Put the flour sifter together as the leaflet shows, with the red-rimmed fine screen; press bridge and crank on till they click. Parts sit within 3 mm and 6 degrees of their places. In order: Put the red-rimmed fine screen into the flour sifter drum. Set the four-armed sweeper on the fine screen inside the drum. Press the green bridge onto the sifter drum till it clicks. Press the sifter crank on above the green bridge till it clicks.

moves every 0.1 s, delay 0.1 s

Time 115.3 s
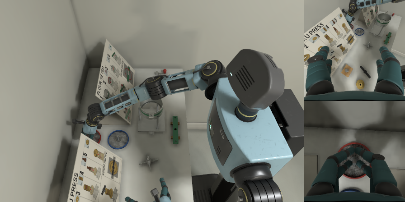C552 R413789416460592498494500600000t519494632i519508632m481513631r481487631e506716438 L496716318458561567586503550112t519566631i519434631m481434631r481566631e576727256

Ri500496498
hold
R501492500
R501479500
R501462500501500500500
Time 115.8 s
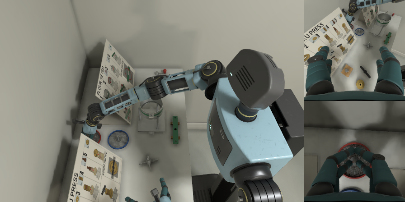C552 R413787416460592498494500600000t519495631i519507631m481512632r481488632e506716438 L496716318458561567586503550112t519566631i519434631m481434631r481566631e576727256

R501447500505501500500e499490515
R502437500508502501500
R502431499510502501500
R505430496510502501500
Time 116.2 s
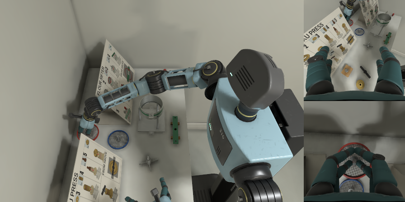C552 R413771416459591503495494600000t519495631i519507631m481512632r481488632e506714444 L497716318458561567586503550112t519566631i519434631m481434631r481566631e576727256

R509432492510502501500
R521444489508502501500t500502499
R538463488
R553477492
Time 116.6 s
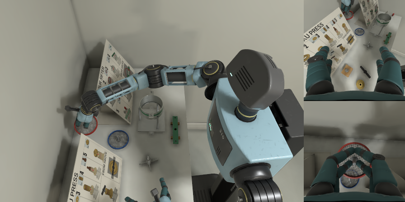C552 R416750414458590513497484599000t519495631i519507631m481512632r481488632e504707447 L496716318459561567586503550112t519566631i519434631m481434631r481566631e576727256

R562480499499500499500i500497498
R565475506496499498500
R564470511493499498500e530498542
R562470513491498497500
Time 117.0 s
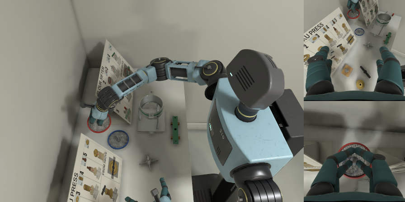C552 R435742414457590512497486599000t519495631i519508630m481512632r481488632e510708459 L497716318459561567586503550112t519566631i519434631m481434631r481566631e576727256

R558472513490498497500i500497499
R550478512491498497500
R538488509492498498500
R525495505
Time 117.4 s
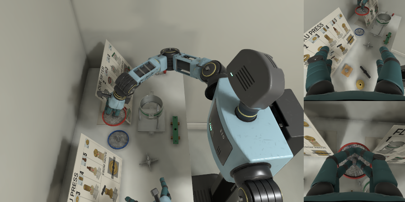C552 R453734418459591501495496600000t519495631i519508630m481512632r481488632e521705473 L497716318459561567586503550112t519566631i519434631m481434631r481566631e576727256

R514499502
R506500501
R502500500499500499500
hold
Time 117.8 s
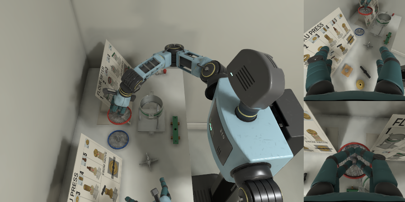C552 R458734419460591498494500600000t519495631i519508630m481512632r481488632e526703477 L496716318458561567586503550112t519566631i519434631m481434631r481566631e576727255

Ri500496498
B499499500
B494495500
Ri500496499 B483488500
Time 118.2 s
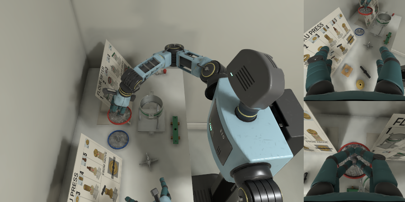C552 R458734419460592497494500600000t519495631i519508630m481512632r481488632e526703478 L497716318458561567586503550112t519566631i519434631m481434631r481566631e576727256

B471480500
R506498505 B461472500
B455467500
B452465500
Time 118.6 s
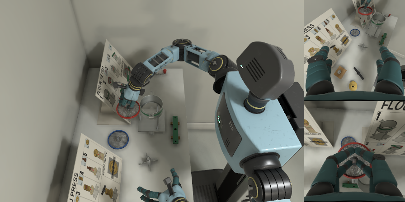C552 R470733429460592498494500600000t519495631i519508631m481512632r481488632e537703487 L509716329459561568586503550112t519566631i519434631m481434631r481566631e587727265

B452466500
B456469500
Ri500497498 B464474500
B473481499
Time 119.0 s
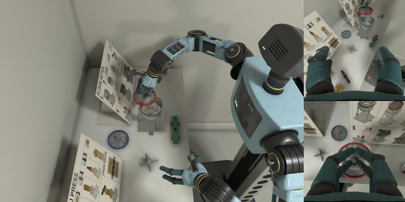C552 R488733447460592497494500600000t519495631i519508631m481512632r481488632e555703504 L527716347458561567586503550112t519566631i519434631m481434631r481566631e605727282

B485489499
Ri500497499
hold
hold
